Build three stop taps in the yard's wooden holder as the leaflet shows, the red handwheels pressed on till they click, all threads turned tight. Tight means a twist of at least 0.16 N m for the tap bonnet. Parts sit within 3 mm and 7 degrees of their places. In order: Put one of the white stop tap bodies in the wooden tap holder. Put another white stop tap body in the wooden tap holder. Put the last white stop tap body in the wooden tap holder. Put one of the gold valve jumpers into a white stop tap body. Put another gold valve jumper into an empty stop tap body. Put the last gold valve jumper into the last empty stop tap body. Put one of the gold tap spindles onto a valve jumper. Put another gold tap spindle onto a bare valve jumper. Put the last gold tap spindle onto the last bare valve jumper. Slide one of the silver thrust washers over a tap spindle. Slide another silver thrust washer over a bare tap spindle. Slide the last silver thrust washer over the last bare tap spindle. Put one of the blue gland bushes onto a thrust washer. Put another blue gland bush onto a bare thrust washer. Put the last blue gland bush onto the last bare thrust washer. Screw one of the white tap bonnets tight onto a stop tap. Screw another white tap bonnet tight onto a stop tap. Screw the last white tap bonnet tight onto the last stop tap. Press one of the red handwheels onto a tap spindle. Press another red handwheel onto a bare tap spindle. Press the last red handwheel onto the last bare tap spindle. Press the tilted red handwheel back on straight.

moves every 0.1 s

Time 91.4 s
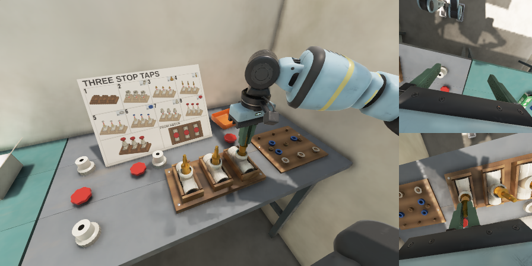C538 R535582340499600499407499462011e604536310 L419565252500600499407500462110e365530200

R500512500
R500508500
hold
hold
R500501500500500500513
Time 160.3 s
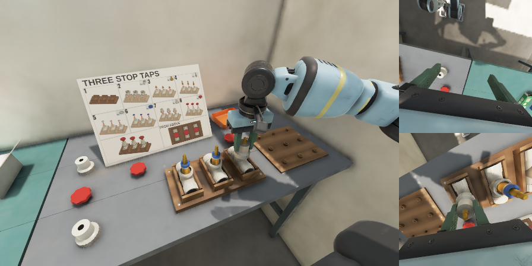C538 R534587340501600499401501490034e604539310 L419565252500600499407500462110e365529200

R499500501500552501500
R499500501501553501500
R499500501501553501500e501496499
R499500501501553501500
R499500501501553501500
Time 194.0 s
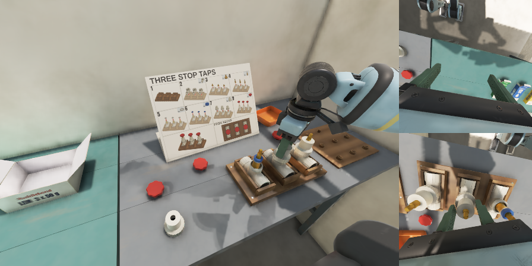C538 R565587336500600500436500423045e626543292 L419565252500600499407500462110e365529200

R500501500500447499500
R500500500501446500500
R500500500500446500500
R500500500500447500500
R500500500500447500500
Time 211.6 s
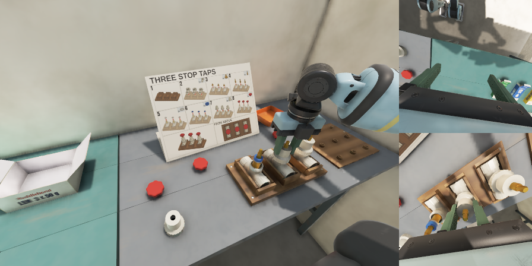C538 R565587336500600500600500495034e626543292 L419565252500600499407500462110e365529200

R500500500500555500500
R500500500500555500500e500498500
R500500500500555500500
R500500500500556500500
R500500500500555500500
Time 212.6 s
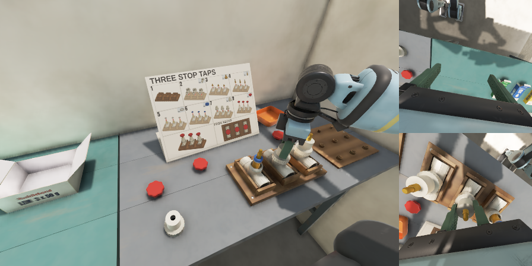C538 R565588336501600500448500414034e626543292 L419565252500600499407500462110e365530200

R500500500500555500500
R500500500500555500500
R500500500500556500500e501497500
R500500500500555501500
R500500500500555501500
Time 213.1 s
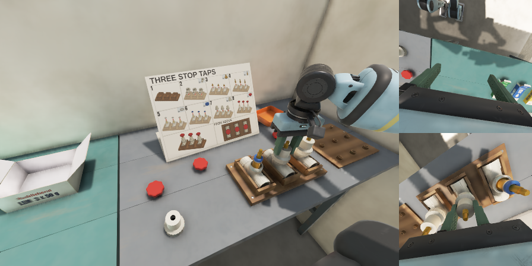C538 R565588336500600499400500500034e626542292 L419565252500600499407500462110e365529200

R500500500500555500500
R500500500500555500500
R500500500500553500500
R500500500500541500500e502496499
R500500500500528500500
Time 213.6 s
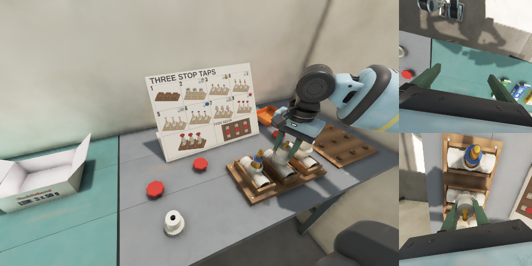C538 R565588336500600499437501578034e626542292 L419565252500600499407500462110e365530200

R500500500500521500500
R500499500500520500500
R500499500500520500500
R500499500500520500500
R500499500500520500500
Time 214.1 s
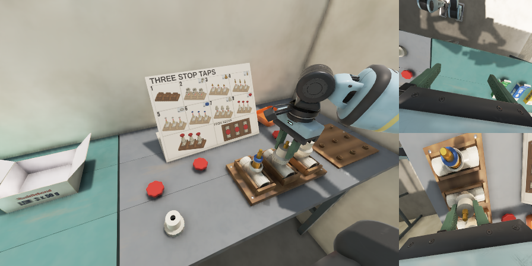C538 R565588336500600499469501595034e626542292 L419565252500600499407500462110e365529200

R500499500500519500500
R500499500500515500500
R500500500500495500500
hold
hold
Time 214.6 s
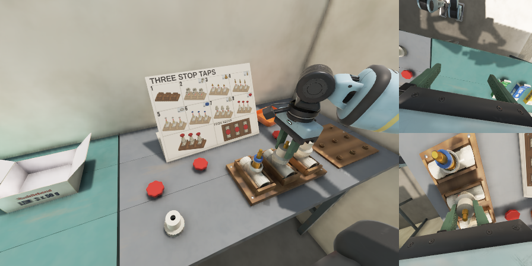C538 R565588336500600499476501597034e626543292 L419565252500600499407500462110e365529200

hold
hold
R500500500500499500514
hold
hold
hold
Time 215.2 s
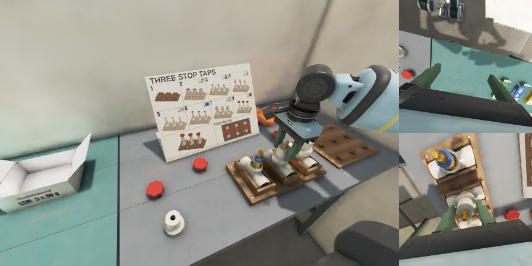C538 R565588336500600499476501597048e626543292 L419565252500600499407500462110e365530200

R500495500
R500482500
R500469500
R499462499500499500500
R494462496500496500505
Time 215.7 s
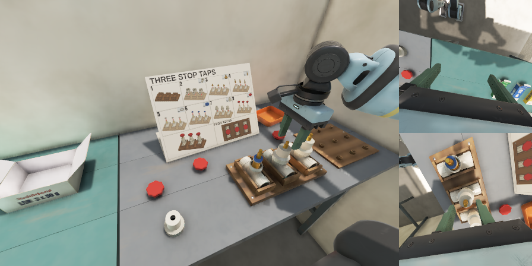C538 R564574336499600499474501597050e625540293 L419565252500600499407500462110e365530200

R482470490500489500500
R470484484500482499500e484489514
R461501479500477499500
R456511476500473500500
R456516475500472500500
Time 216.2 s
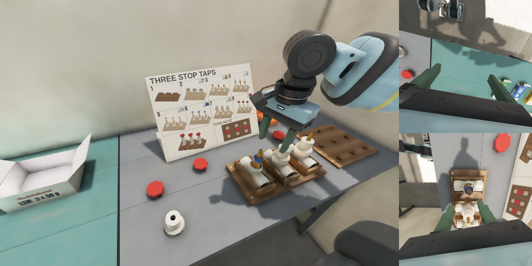C538 R546572326501600500439501579053e617537301 L419565252500600499407500462110e365530200

R456517475500473500500
R456516475499473501500
R456516476499473501500e467500520
R456516476500473500500
R456515475500473500500
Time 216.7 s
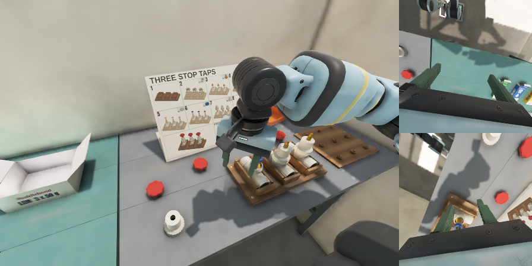C538 R522580312501600500408501539053e599537312 L419565252500600499407500462110e365529200

R455515475500473501500
R456516476500474501500
R456516476500473501500
R456516476500473501500e452506509
R456516476500474500500e451505506
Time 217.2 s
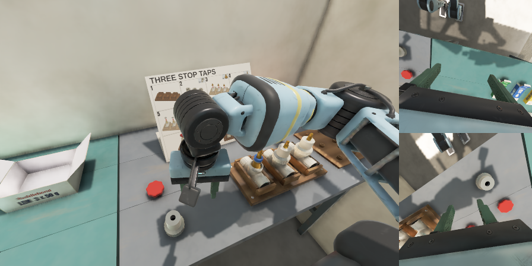C538 R500588301500600500400500494053e573541320 L419565252500600499407500462110e365529200

R459514477500475500500e454505503
R467511482500480501500
R479508488500487501500
R490503494500494500500
hold
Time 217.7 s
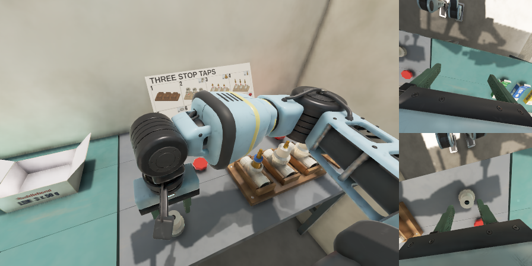C538 R485593292501600500407501463053e556543320 L419565252500600499407500462110e366529200

hold
R501500500500500501500
hold
R500500500
R499504501
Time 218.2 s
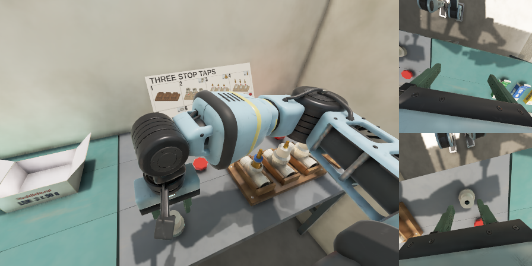C538 R485593292500600500407500463053e556543320 L419565252500600499407500462110e365529200

R497512502500501500500
R496520502
R497522501500501500500
R499520500
R500514500
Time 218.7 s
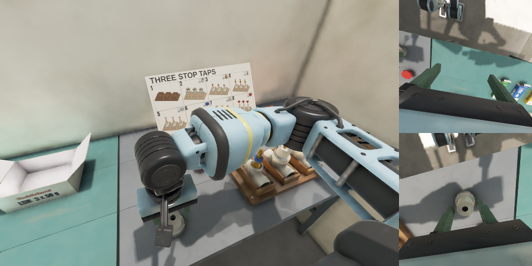C538 R484603293500600500406500465053e555549320 L419565252500600499407500462110e365529200

R501509500
R501504500
R500501500
hold
R500500500500500500460
R500500500500500500460
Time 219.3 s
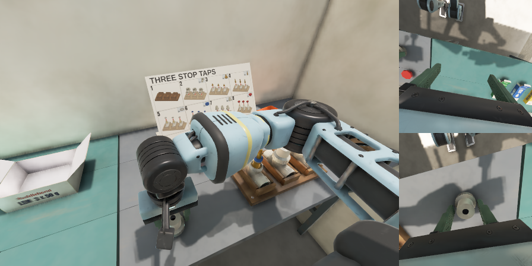C538 R484605293500600500406500465053e556550320 L419565252500600499407500462110e365529200

R500500500500500500460
R500500500500500500465
hold
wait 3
R503487502500499500500
R508474506500498500500
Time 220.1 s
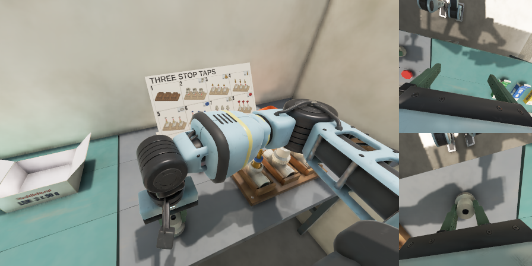C538 R485603293500600500407500464035e556549320 L419565252500600499407500462110e366529200

R520470515500494500500e522481501
R531472522500491499500e537482501
R537474526500490499500e544485499
R538475527500489500500
R537475528500489500500
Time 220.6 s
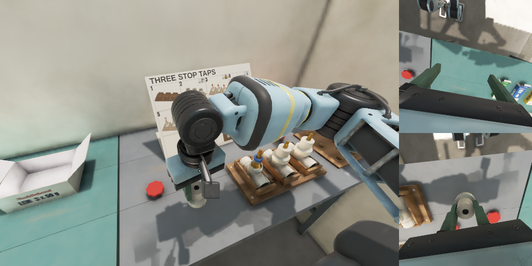C538 R500588305500600500414500450035e575541320 L419565252500600499407500462110e365530200

R537475528500489499500
R538476527500489499500
R538475527500489499500
R537475528500489500500
R537475528500489500500e530490487
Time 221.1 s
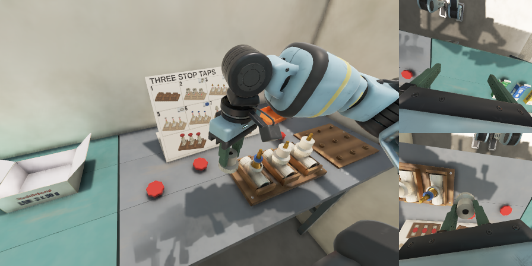C538 R521574320499600500426499433035e595538314 L419565252500600499407500462110e365530200

R538476527500489499500
R536478526500489499500e523491487
R527492520500492499500e518492489
R517505513501495500500
R508507506
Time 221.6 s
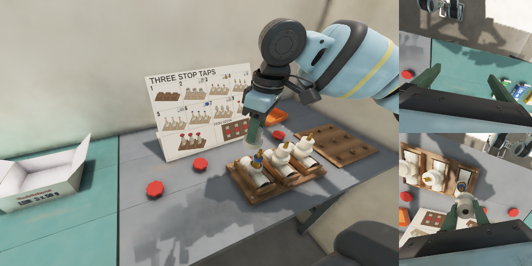C538 R537567331500600499438500422035e606534308 L419565252500600499407500462110e365529200

R502503502500499500500
hold
hold
hold
hold
R507501494
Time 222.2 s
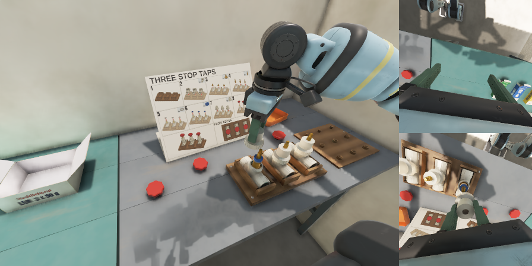C538 R538568331500600499439500421035e607534308 L419565252500600499407500462110e365529200

R514503488
R514511489
R508520494
R502527498
R500528500
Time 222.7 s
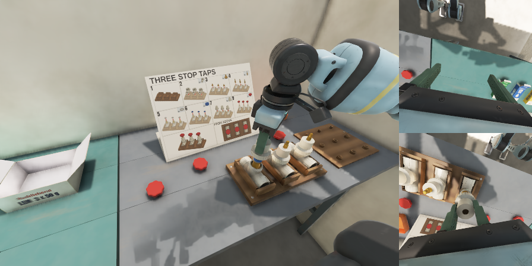C538 R542576327500600499439500421035e613538304 L419565252500600499407500462110e365529200

R500524500
R500518500
R501513500
R500509500e501499499
R500507500
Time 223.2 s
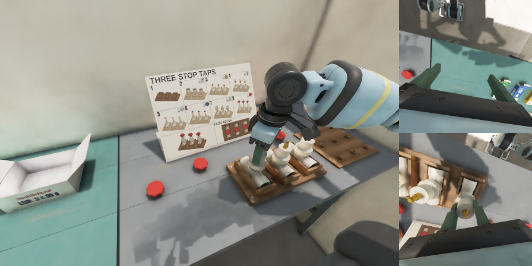C538 R543585327500600499439500421035e614541304 L419565252500600499407500462110e365529200

R500506500
hold
R500501500
hold
hold
R500501500500523500500
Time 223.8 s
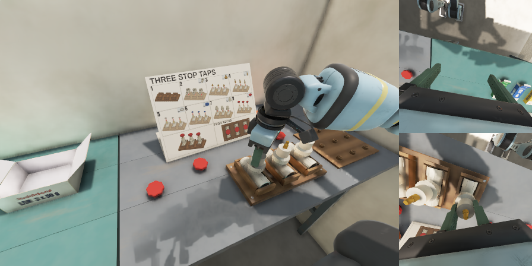C538 R543587328500600499439500421035e614542303 L419565252500600499407500462110e365530200

R500501500500546500500
R500501500500555500500
R500501500500555499500e501498500
R500501500500555499500
R500501500500555500500
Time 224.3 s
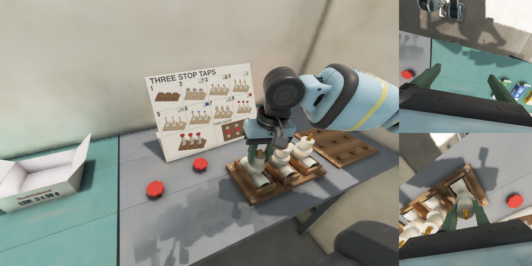C538 R543587328500600500400500504035e614541304 L419565252500600499407500462110e365530200

R500501500499555500500e500497500
R500501500499555500500
R500501500500555500500
R500501500500555500500
R500501500499556500500
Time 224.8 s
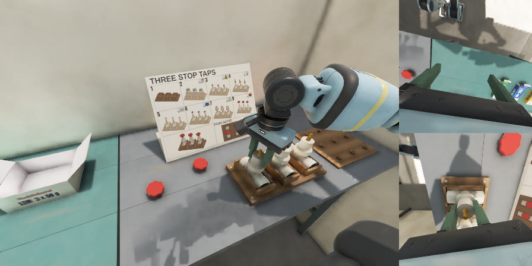C538 R543587328500600500452500588035e614541303 L419565252500600499407500462110e365530200

R500500500499551500500e500496500
R500501500499532500500
hold
R500501500500502500500
hold
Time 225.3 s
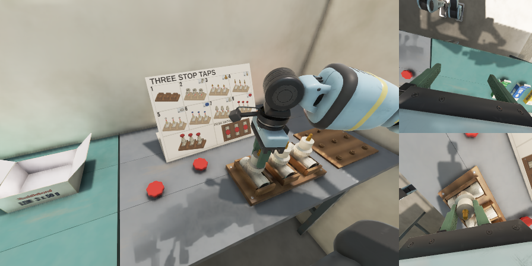C538 R543588328500600500499500600035e614540303 L419566252500600499407500462110e365530200

hold
R500500500499500500511
hold
hold
hold
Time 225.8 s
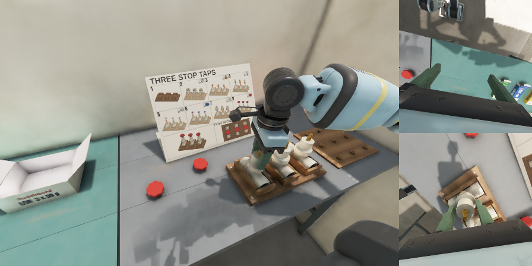C538 R543588328500600499499501600046e614540303 L419566252500600499407500462110e365530200

R499500500500496500500
R499500500500477500500
R500500500500458500500
R501500500500448500500
R500500500500447500500
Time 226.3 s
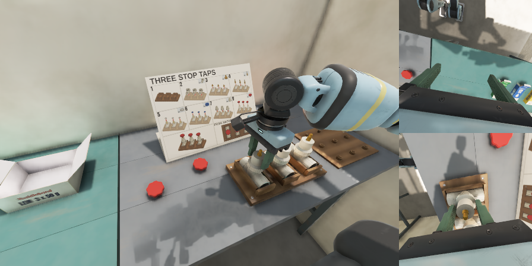C538 R543588328500600499450501586046e614541304 L419566252500600499407500462110e365530200

R500500500500446500500e500498500
R500500500500446500500
R500500500500447500500
R500501500500447500500
R500500500500446500500
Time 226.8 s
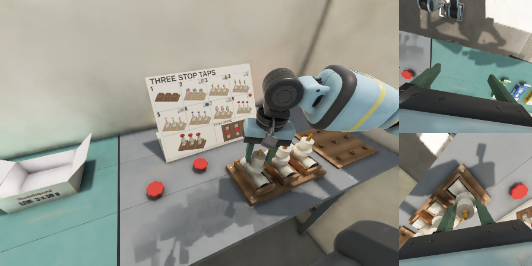C538 R542588328500600500400500504046e614542304 L419566252500600499407500462110e365530200

R500500500500447500500e500498500
R500500500500446500500
R500500500500446500500
R500500500500447500500
R500500500500447500500
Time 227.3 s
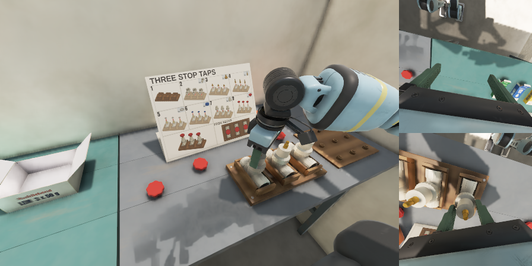C538 R543587328500600500443500418046e614542303 L419565252500600499407500462110e365529200

R500500500500446500500e500499500
R500500500500446500500
R500500500500447500500
R500500500500447500500
R500500501500446500500e500498500
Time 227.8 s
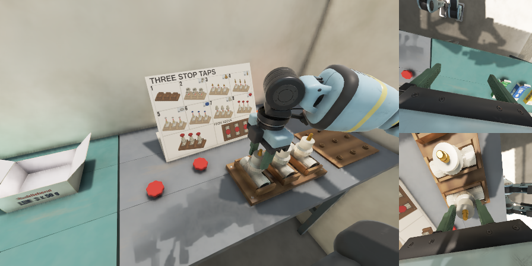C538 R543587327500600500538500408046e614543303 L419565252500600499407500462110e365529200

R500500500500446500500
R500500500500447500500
R500500500500447500500
R500500500500446501500e502501499
R500500500500446501500
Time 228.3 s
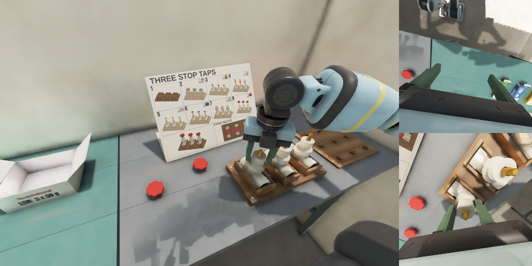C538 R543587327500600499599500483046e614543303 L419565252500600499407500462110e365529200

R500500500501447500500
R500500500501447500500e499498500
R500500500500446500500
R500500500500450500500
R500501500500469500500
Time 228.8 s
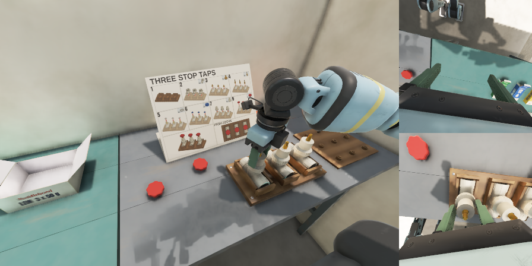C538 R543588328500600499570500572046e614544304 L419566252500600499407500462110e365530200

R500500500500488500500
hold
hold
R500500500500500500460
R500500500500500500460
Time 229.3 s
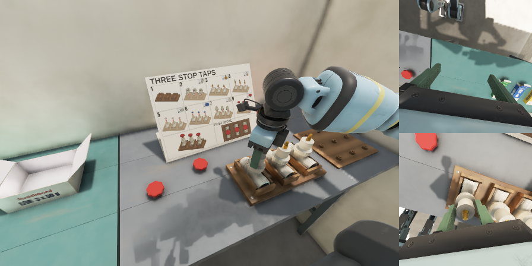C538 R543588328500600499561500579038e614544304 L419566252500600499407500462110e365530200

R500500500500501500460
R500500500500501500490
R500500500500504500490
R500500500500522500490
R500500500500542500500e500498500
